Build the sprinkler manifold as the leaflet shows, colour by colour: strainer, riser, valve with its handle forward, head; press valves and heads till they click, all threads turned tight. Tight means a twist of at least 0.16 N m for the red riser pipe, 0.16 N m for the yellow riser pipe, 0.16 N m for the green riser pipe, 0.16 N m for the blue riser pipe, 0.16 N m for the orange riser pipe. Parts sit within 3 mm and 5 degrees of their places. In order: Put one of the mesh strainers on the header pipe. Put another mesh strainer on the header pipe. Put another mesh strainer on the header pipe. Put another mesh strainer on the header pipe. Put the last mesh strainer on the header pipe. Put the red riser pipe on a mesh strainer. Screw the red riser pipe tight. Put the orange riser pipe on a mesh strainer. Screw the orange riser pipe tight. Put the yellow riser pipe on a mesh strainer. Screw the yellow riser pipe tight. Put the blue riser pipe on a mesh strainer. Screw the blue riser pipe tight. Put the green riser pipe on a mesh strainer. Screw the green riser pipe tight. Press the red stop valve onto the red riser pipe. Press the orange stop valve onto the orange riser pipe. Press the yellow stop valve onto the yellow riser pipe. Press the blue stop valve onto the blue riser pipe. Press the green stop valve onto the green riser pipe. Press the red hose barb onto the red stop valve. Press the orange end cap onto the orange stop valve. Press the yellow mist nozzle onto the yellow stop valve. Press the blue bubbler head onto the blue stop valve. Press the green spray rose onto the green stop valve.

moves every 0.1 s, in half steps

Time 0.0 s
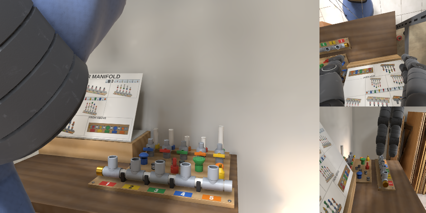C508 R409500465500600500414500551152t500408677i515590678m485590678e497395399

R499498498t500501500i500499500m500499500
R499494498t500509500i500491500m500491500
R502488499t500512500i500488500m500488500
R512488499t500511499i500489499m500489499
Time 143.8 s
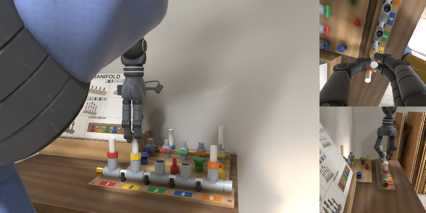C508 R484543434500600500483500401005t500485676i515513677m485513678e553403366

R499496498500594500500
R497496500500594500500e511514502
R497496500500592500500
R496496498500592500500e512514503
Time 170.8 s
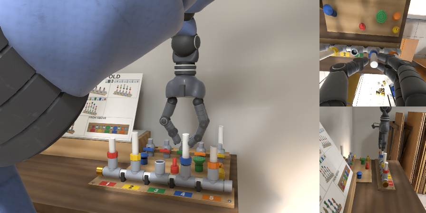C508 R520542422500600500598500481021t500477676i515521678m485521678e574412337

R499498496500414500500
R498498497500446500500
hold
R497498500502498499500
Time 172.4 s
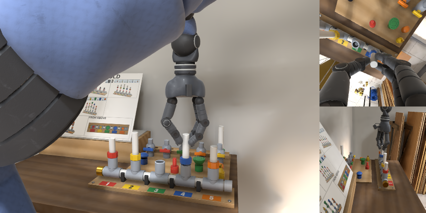C508 R520542422500600500600500505009t500483676i515514678m485515678e577415338

R498498501500590500500t500515494i500490496m500487496
R498498501500594500500t500516493i500488495m500487495e509512498
R498498501500596500500t500519491i500487494m500485493
R498498501502596499500m500485494e512514499
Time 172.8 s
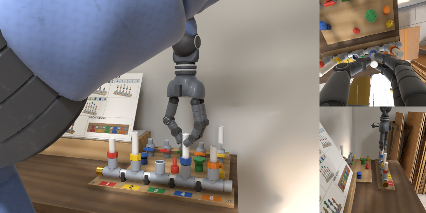C508 R520542422500600499579500439006t500485676i515513677m485514678e578417338

R500498500502596499500
R500498500500596500500m500486494e510514497
R500498500500594500500
R499498498500594500500e510514497
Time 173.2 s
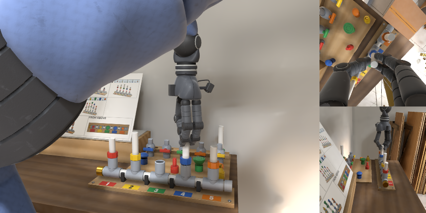C508 R521542423500600500517500402005t500485676i515513677m485513678e580420338

R499496498500594500500
R499496498500592500500e510512497
R499498498500592500500
R498498497502592499500e506508495
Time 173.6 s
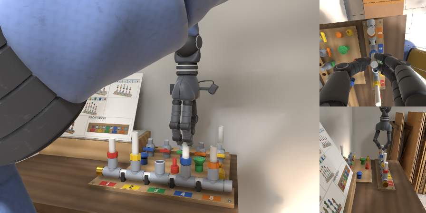C508 R521542423500600500448500414005t500485676i515513677m485513678e581422338

R498496497502590499500e497494492
R498496497500588500500e499496496
R496498498500588500500
R496498498500590500500e509512498
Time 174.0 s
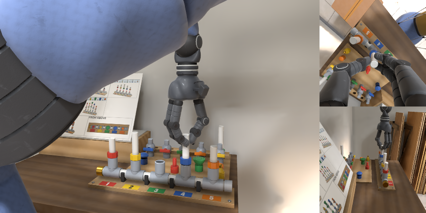C508 R522542422501600500406501467005t500485676i515512677m485513678e581422338

R496496498501592502500
R496496498500592500500e509512498
R496498498500590500500
R494498499500592500500e507510500
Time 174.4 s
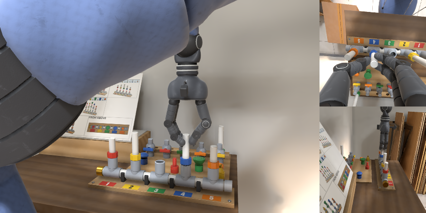C508 R522542422501600500407500536005t500485676i515512677m485513678e582424338

R494496499500592500500
R494496499500592500500e507510500
R494496499500592500500
R494498499502592499500e507512500
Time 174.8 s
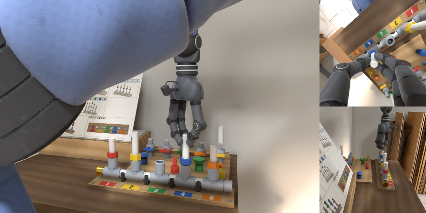C508 R521542421501600500453501588005t500485676i515512677m485513678e583425338

R496498501503592500500
R494496502501592502500i500489495e508512497
R496496501500574500500
R496496501500536500500
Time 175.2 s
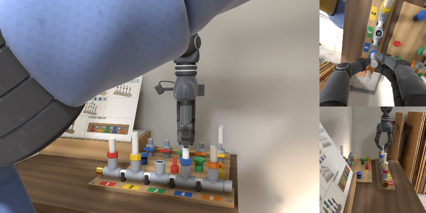C508 R521542421501600500516500599005t500485676i515513677m485513678e584427339

hold
hold
Rt500515494i500491497m500489496
R497496502500498500500t500506498i500496499m500496499
R498496501500494500500t500499500i500501500m500501500
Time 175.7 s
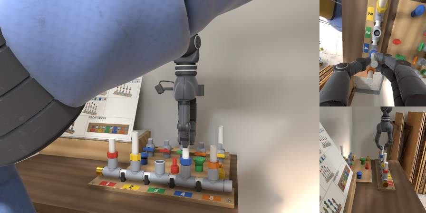C508 R521542421500600499520501598006t500484676i515513677m485514678e584427339

R498498501502484499500t500498500i500502500m500502500
R498498501502454499500t500497500i500503500m500503500e501498494
R500498500500424500500t500497500i500504500m500504500
R499496498500410500500t500496499i500507500m500507500e500496493
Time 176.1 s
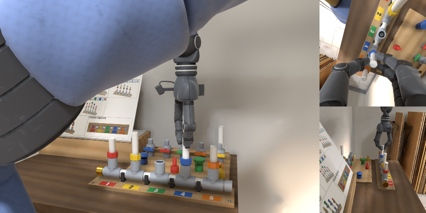C508 R521542421500600500486500599013t500480677i515516677m485517678e584426338

R500496500500408500500t500496500m500505500
R498496501499408498500t500498500e497496500
R498500501499408498500i500501501
R498498501500408500500e498496494
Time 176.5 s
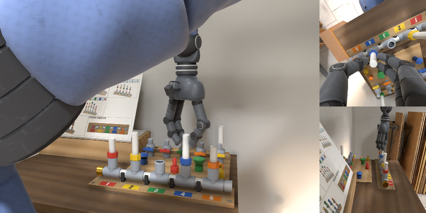C508 R521542422501600500424500566021t500477676i515521678m485521678e583425338

R500498500500408500500
R498496501502408499500e498496497
R497496502502410499500
R496496501499410498500e497494500
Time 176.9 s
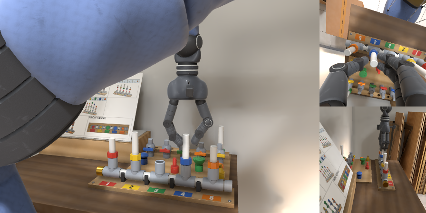C508 R522542422500600501400500501021t500477676i515521678m485521678e582423337

R496498501499408498500
R497498502500408500500e498494497
R497498500500408500500
R496496501500408500500e498494497
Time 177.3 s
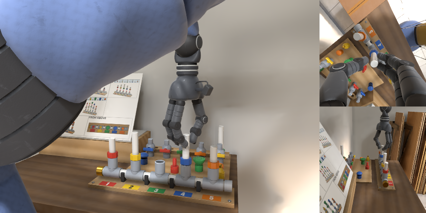C508 R522542422500600500424500435021t500477676i515521678m485521678e581421338

R496498501500410500500
R496498501502408499500e496494498
R494498499502406499500
R494496499500406500500e494492499
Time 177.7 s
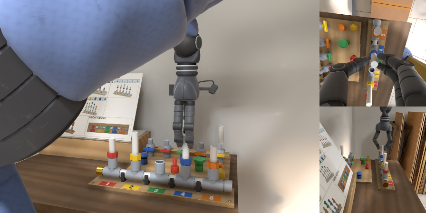C508 R521542423500600501485501401021t500477676i515521678m485521678e579419338

R494498499499406498500
R494498499499404498500
R494496499500404500500e496494495
R496496498500404500500
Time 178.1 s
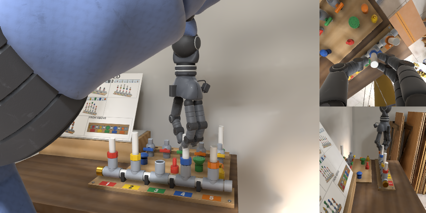C508 R521542423500600500555500416021t500477676i515521678m485521678e577416338

R495496496500404500500e495492496
R495498496500406500500
R498498497500406500500e496492495
R498498497500406500500
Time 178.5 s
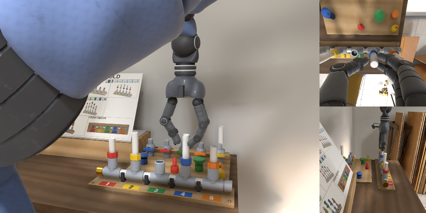C508 R520542422500600499597500475021t500477676i515521678m485521678e575414338

R498496497500408500500e495492496
R498498497500434500500
R497498500502470499500
R497498500
